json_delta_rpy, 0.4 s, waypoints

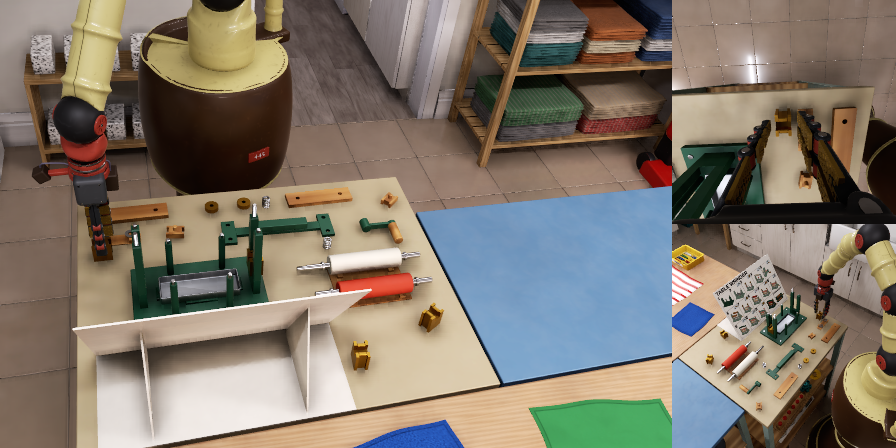R 339 -465 54, -1 0 -100, -92 40 1, 42. Base. Camera 1307 -782 1017, -53 51 -68, 62 78 11

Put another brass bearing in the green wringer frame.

{"arm": {"position": {"x": 0.3, "y": -0.6, "z": -11.1}, "rotation": {"roll": -0.2, "pitch": -0.1, "yaw": 0.0}, "grip": 0.12}, "base": {"forward": 0.3, "left": 0.0, "turn_left": 0.0}}
